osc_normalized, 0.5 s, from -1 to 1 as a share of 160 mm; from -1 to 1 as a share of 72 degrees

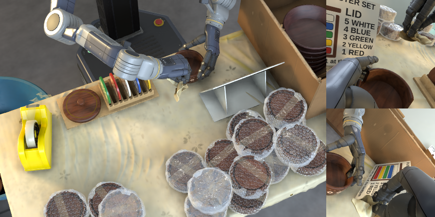R 623 -87 132, 13 24 -96, -6 97 23, 0, tips 14 43 124, 25 52 126, 7 52 128, -10 44 55, -22 42 51. L 518 5 38, -4 -82 -57, -100 5 -1, 96, tips 18 4 125, 31 -127 113, 4 -115 122, -13 -111 119, -28 -97 106. Camera 1364 -508 1408, -46 22 -86, 46 89 -2

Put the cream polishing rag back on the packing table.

[0.002, -0.001, -0.001, 0.000, 0.000, 0.000, 1.00, 0.000, 0.000, 0.000, 0.000, 0.000, 0.000, 0.000, 0.000, 0.000, 0.000, 0.000, 0.000, 0.000, 0.000, 0.000, 0.000, 0.000, 0.000, 0.000, 0.000, 0.000, -1.00, -0.001, 0.131, -0.045, -0.031, -0.027, -0.037, 0.001, -0.100, -0.061, -0.001, -0.086, -0.053, -0.006, -0.116, -0.077]
